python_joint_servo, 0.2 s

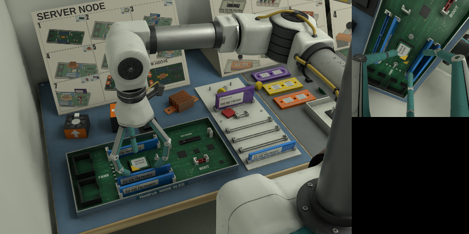R joints 95 7 -85 92 -90 94 84, 437 139 897, 0 1 -100, -100 -1 0, 71, tips 0 -42 199, 36 21 199, -36 21 199. Torso joints 274. Camera -167 242 1575, 71 -23 -66, -33 -94 -2
arm.servo_j([1.666, 0.121, -1.490, 1.604, -1.578, 1.646, 1.468])
arm.gripper.move(0.071)
arm.move_thumb(0.000, -0.042, 0.199)
arm.move_index(0.036, 0.021, 0.199)
arm.move_middle(-0.036, 0.021, 0.199)
torso.move(0.274)

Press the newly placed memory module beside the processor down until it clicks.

arm.servo_j([1.650, 0.117, -1.509, 1.596, -1.594, 1.638, 1.471])
arm.gripper.move(0.072)
arm.move_index(0.037, 0.021, 0.199)
arm.move_middle(-0.037, 0.021, 0.200)
